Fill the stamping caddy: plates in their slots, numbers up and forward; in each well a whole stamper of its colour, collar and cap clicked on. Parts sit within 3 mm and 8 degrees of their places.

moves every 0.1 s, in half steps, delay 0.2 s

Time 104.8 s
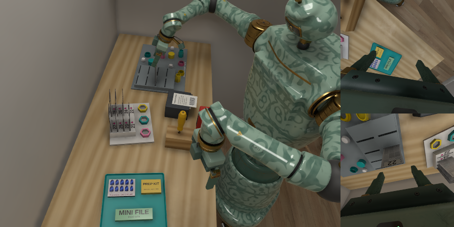C547 R495698522469595501491498400073e563644573 L536673357500600500530500405110e600628326

R503500503
hold
hold
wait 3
R503510500
R504522499501500502500
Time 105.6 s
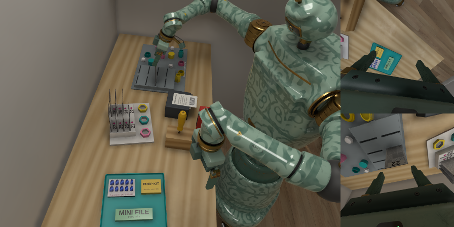C547 R495698523469595501491498400073e564644574 L536673357499600500530500405110e600628326

R504536499
R503542500
R501534502
R501522502
hold
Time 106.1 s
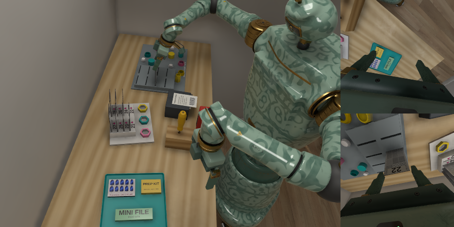C547 R495707523468595502491499400073e564646574 L536673357500600500530500405110e600628326

hold
hold
R500500500500498500460
R500500500500498500460
R502500499500500500460
